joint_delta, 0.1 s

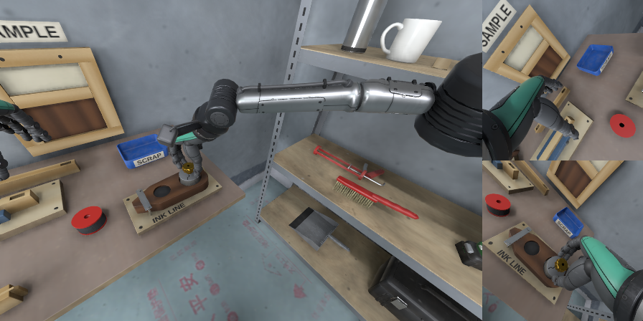R joints 125 33 -108 102 83 -48 37, 570 3 80, -1 0 -100, 78 62 -1, 41, tips 15 18 125, 24 75 126, 6 74 125, -10 40 63, -22 39 59. L joints 99 71 -65 110 72 -78 37, 575 300 159, 0 0 -100, -100 2 0, 96, tips 15 12 123, 21 -106 124, 4 -106 125, -13 -107 122, -28 -104 102. Torso joints 132. Base. Camera 213 -23 395, 73 -23 -64, -24 -97 7

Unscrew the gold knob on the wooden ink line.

R508452512520374351836499t500500500i500500500m500500500r500500501l500500500 L504500502499502497499500 T497 B500500500
